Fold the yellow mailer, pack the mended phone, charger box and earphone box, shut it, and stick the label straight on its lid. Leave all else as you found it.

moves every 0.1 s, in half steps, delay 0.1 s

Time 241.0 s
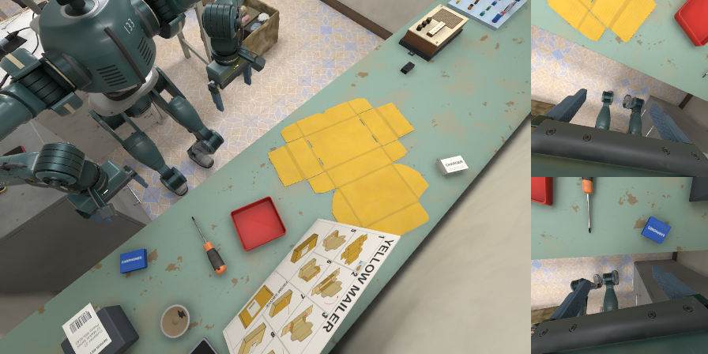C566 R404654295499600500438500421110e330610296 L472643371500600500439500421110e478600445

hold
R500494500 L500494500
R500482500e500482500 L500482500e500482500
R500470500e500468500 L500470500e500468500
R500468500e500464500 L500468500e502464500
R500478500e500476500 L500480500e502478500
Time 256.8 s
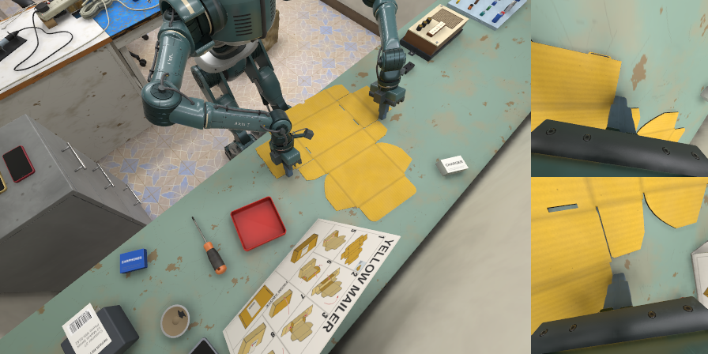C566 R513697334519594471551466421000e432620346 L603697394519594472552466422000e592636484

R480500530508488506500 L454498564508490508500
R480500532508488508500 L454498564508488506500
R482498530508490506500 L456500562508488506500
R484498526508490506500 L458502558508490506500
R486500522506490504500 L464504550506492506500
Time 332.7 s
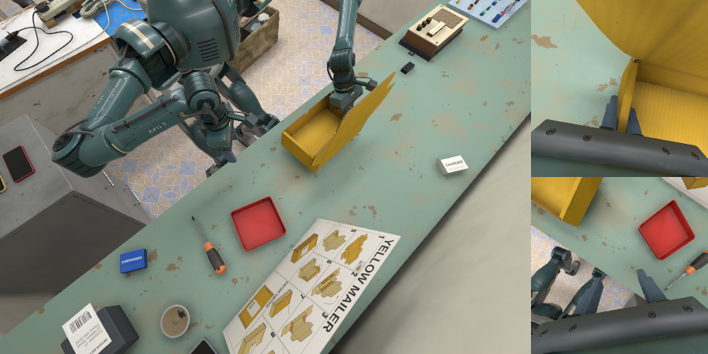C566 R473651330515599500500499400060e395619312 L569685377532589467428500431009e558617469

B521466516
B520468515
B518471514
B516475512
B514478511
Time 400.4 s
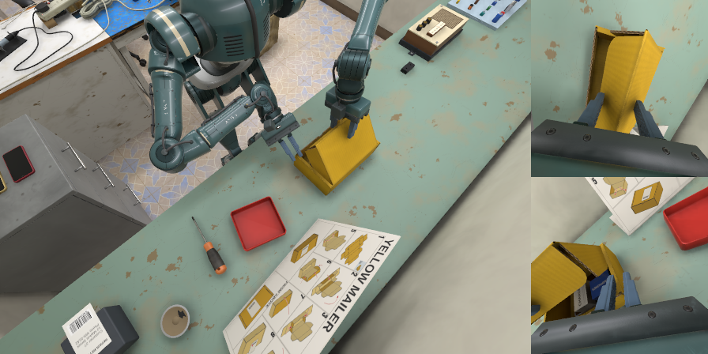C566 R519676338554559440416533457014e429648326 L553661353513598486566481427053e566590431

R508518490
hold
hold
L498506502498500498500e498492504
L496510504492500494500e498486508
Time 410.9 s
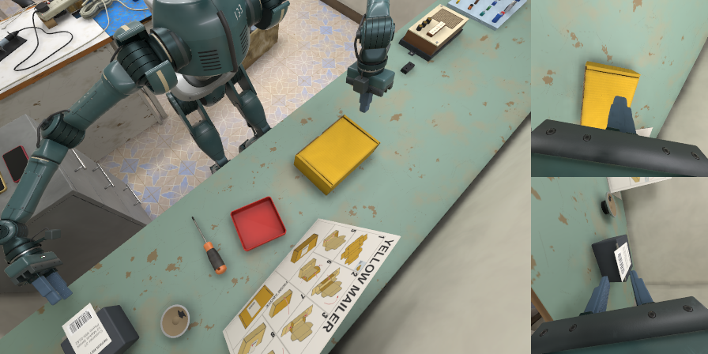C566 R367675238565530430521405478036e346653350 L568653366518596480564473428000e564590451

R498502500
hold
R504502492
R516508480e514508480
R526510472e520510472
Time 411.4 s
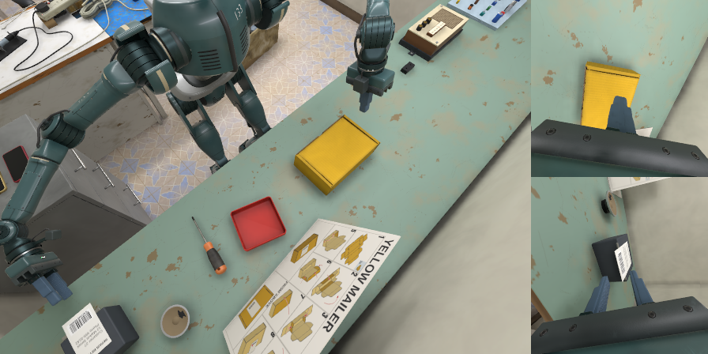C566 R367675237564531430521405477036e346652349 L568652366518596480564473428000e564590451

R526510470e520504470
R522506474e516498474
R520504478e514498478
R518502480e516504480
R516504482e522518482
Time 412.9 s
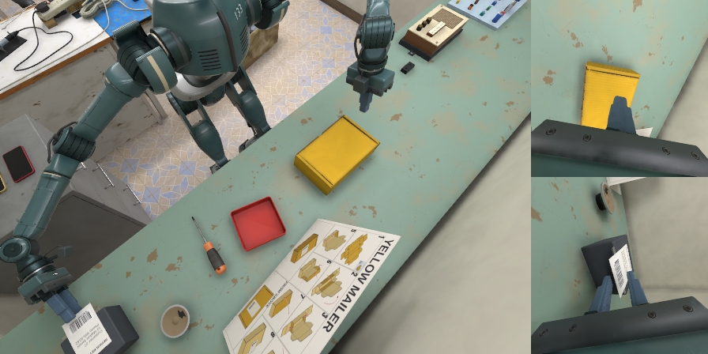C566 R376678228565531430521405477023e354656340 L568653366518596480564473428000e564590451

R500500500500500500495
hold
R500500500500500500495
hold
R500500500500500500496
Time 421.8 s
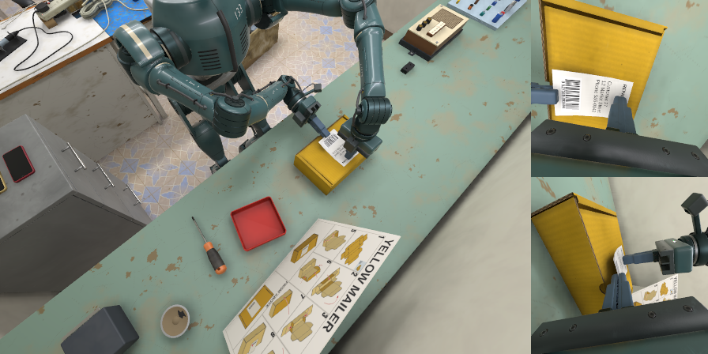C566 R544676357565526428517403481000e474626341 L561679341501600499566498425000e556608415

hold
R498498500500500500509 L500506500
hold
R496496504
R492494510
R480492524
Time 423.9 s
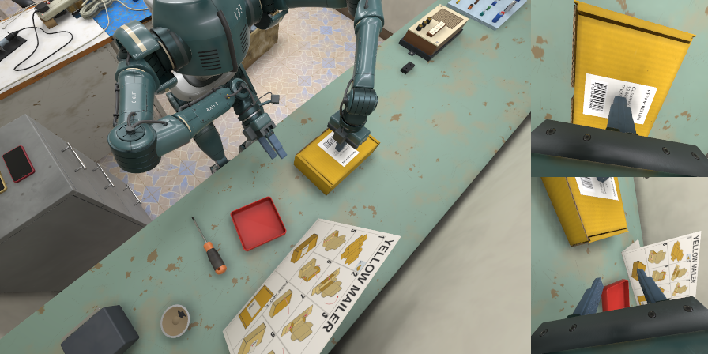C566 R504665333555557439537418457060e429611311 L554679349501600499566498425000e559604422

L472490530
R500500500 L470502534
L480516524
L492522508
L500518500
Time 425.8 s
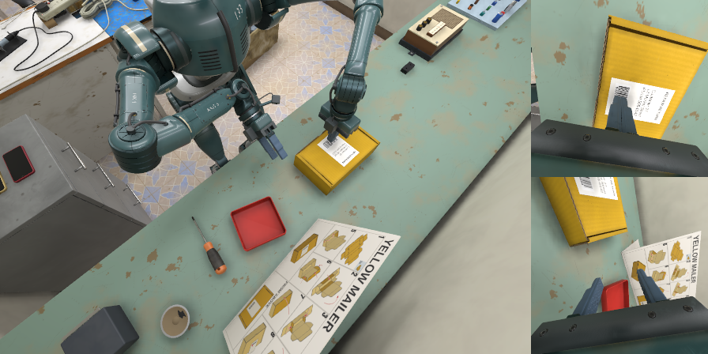C566 R504665333555557439537418457060e429611311 L548675357502600498566497425004e561600427

L534454570488498490540
L538458580486500488540
L538458584486500488534
L538458584486500488500
L540460584488500486500
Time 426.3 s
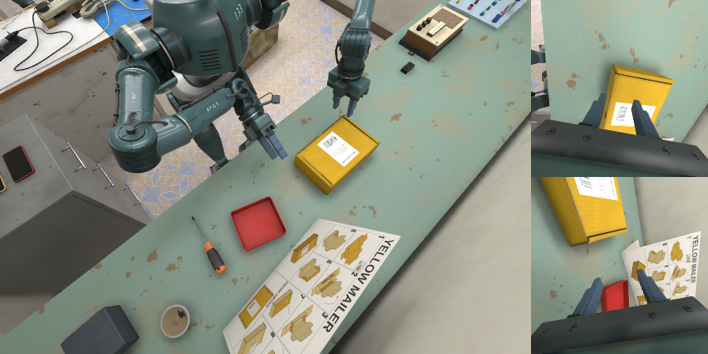C566 R504665333555557439537418457060e429611311 L557663377512598485565481427049e566593453

L540460584488500486500e494514618
L540458582486498488500e490530618
L538458584486498488500e490562616
L540458584488500486500
L538462580488500488500
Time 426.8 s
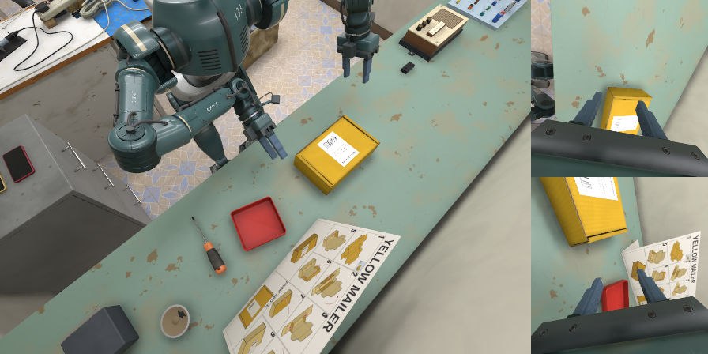C566 R504665333555557439537418457060e429611311 L567652399524593472562464431060e565601486

L524474550492500492500
hold
hold
hold
hold
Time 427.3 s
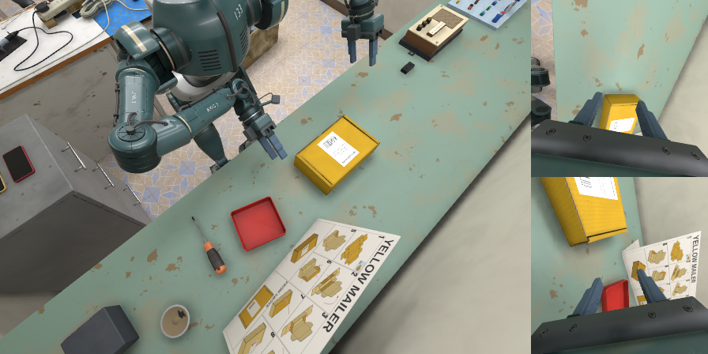C566 R504665333555557439537418457060e429611311 L572648408528590468560457432060e561612499

hold
hold
L502498500
hold
hold
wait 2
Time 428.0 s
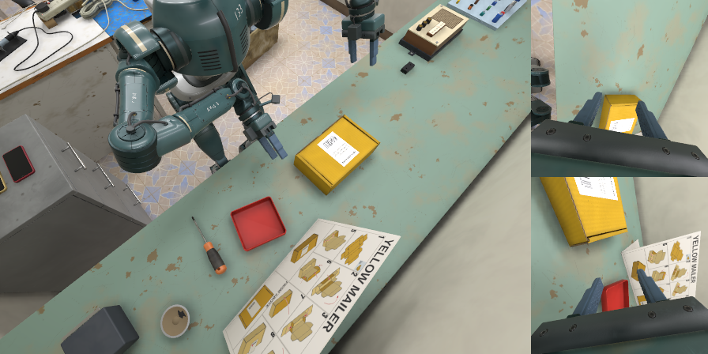C566 R504665333555557439537418457060e429611311 L572648408528591468560458432060e561611499

hold
hold
hold
hold
hold
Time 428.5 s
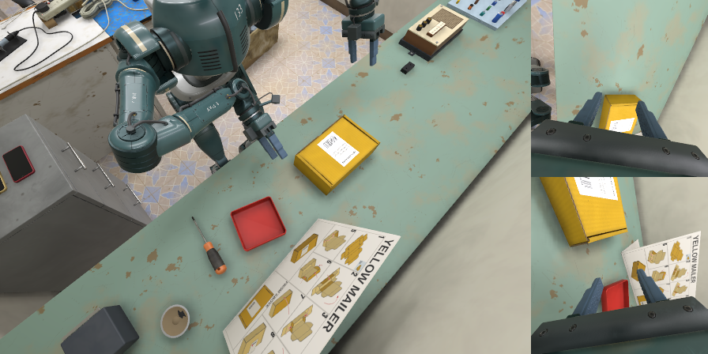C566 R504665333555557439537418457060e429611311 L572648408528591468560458432060e561611499

done
